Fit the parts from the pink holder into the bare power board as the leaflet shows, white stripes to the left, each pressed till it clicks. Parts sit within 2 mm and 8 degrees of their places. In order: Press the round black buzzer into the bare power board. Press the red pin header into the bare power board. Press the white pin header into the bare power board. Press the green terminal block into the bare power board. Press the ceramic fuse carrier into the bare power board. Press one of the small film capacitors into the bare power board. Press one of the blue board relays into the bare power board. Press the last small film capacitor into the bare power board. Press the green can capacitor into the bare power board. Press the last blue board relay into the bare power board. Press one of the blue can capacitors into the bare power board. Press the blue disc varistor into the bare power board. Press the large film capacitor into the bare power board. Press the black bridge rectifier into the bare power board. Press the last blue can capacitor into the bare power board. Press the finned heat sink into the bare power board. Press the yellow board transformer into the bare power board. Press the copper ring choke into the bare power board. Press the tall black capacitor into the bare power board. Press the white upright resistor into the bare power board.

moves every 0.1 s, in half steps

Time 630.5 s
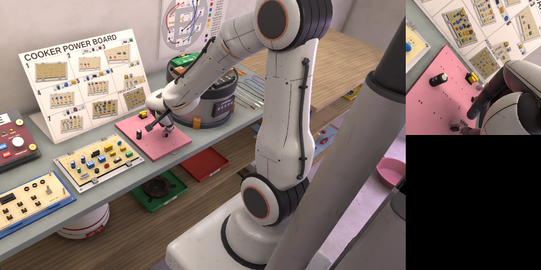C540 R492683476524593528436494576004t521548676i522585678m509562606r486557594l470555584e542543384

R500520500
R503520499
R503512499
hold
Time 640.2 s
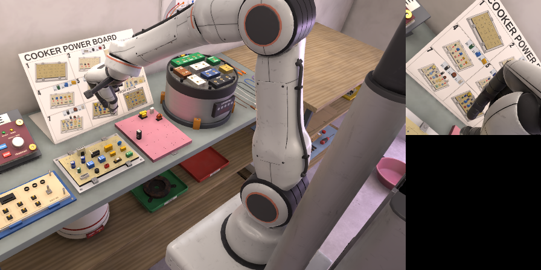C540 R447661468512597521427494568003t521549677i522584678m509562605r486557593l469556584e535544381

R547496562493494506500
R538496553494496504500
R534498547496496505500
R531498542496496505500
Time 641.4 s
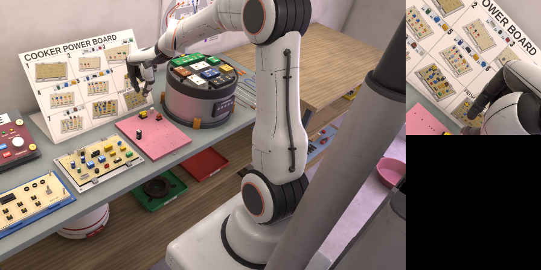C540 R467663499501600508421496561003t521549677i522584678m509562605r486557593l469555585e539548398

R508550507
R502564501
R501566498
R501558498
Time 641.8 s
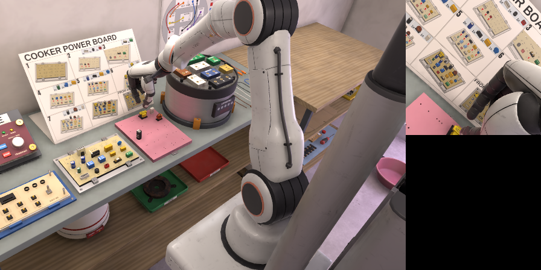C540 R468677500502600508421496561003t521549677i522584678m509562605r486557593l469555585e536552404

R501544498
R501528498
R501512498
hold
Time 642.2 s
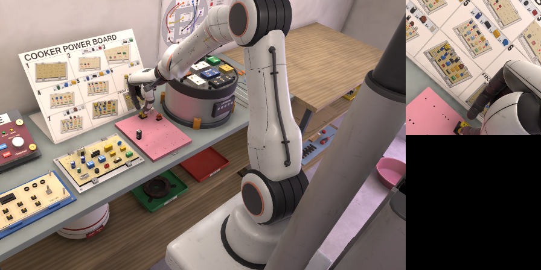C540 R468683500502600509421496561003t521549677i522584678m509562605r486557593l469555585e534554407

hold
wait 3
R499498497
hold
hold
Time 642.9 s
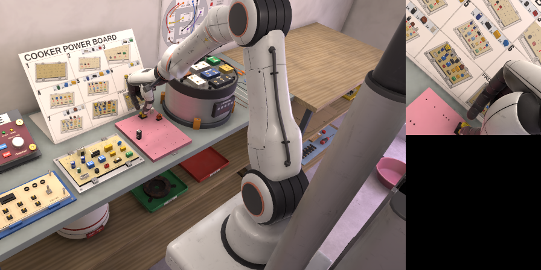C540 R468683500502600509421496561003t521549677i522584678m509562605r486557593l469555585e534554407

Rt501499500i500501501
Rt500494500i499506501
Rt500494500i499506500
hold
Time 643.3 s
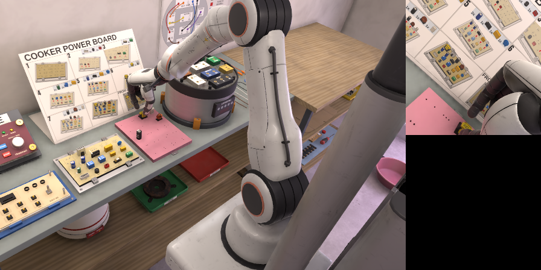C540 R468683500502600509421496561011t521543677i522589678m509562605r486557593l469555585e534554407

hold
R501500498
hold
R502502501
R506506502502500501500
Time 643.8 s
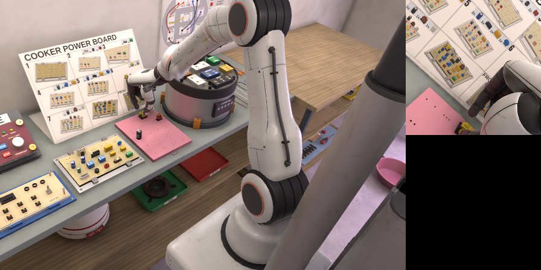C540 R468683500502600509421496561012t521543677i522590678m509562605r486557593l469555585e534554407

R506512502
R502518501503500499500
R500518500
R501514498
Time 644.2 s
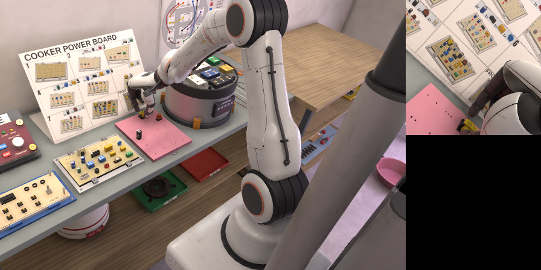C540 R468687500502599510421496561012t521543677i522590678m509562605r486557593l469555585e533555409

R503506499
hold
hold
Rt500502500i500500501
Rt500507500i500496500
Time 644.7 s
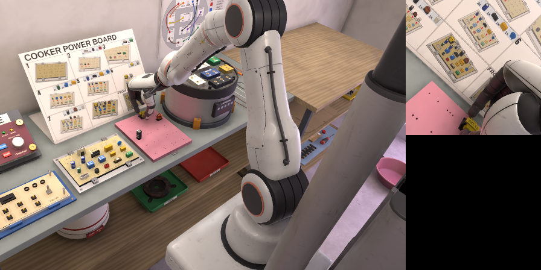C540 R468688500502599510421495561012t521543677i522590678m509562605r486557593l469555585e533556410

Ri500494500
Rt501506500i501493500
Rt501504499i501495499l501500499
Rt501510496i502490496m500500496r500501497l501501497
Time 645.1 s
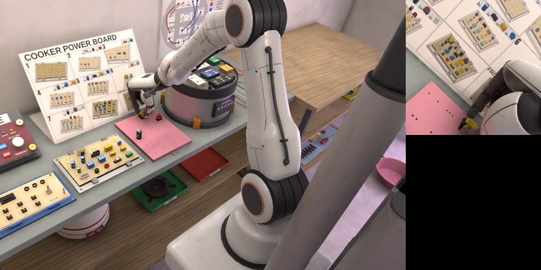C540 R468688500502599510421495561006t521547678i522587679m509562605r486557593l470555585e533556410

R501500498t501516494i502484494m500499495r500500496l501501496
Rt502517495m500500495r500500496l501501496
Rt502517495i502485495m500500495r500500496l501501496
Rm500500495r500500496l501501497
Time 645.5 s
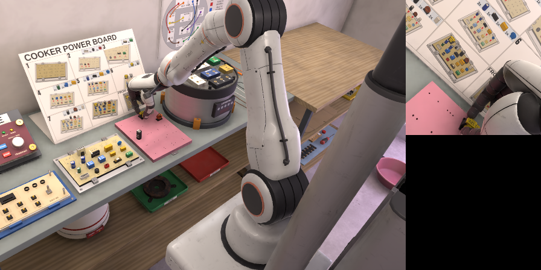C540 R468688500502599510421495561005t521548676i522586678m509562599r486557588l470557580e533556410

Rm500500496r500501496l500501497
Rm500500496r500501496l500500497
R501490498m500500496r499501496l500501497
R501480498m500500496r499501496l500501497
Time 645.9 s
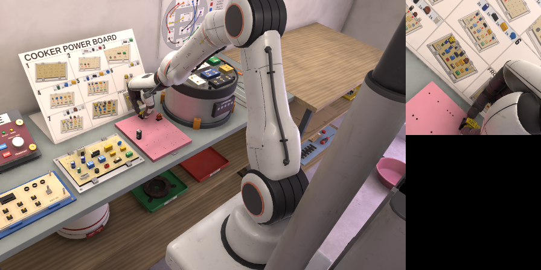C540 R468687500502599510421495561005t521548676i522586678m510562594r486558583l470558575e533556409

R501464498t503517495m500501496l500501497
R503448499r500502498l500501498
R500446496500506500500m500502498
R496462488498516499500
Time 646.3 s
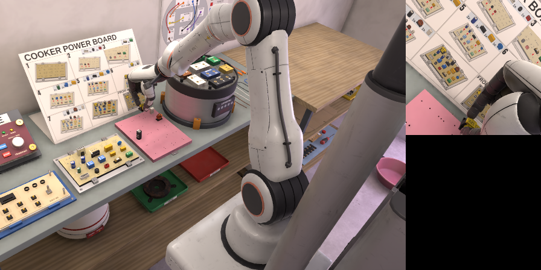C540 R468678500502599511422495562005t521548676i522586678m510563590r486560580l469559573e535552404

R493476485498520499500r499502499
R492488486500516500500
R494496487500514500500
R496500488500514500500
